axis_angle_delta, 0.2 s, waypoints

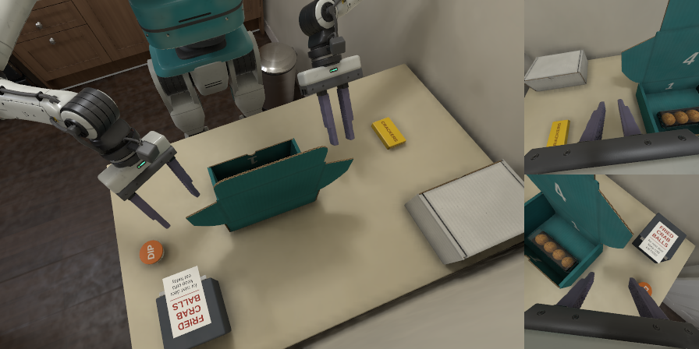R 545 -172 911, 33 15 -93, 54 -84 6, 81. L 518 233 926, 71 1 -71, 2 -100 0, 30. Camera 806 -36 1471, -43 10 -90, 33 94 -5

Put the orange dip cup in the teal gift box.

right position: 1.2 -5.6 -1.7; rotation: 0.14 -0.15 -0.98 17.4
left rotation: 0.69 0.05 0.72 0.1
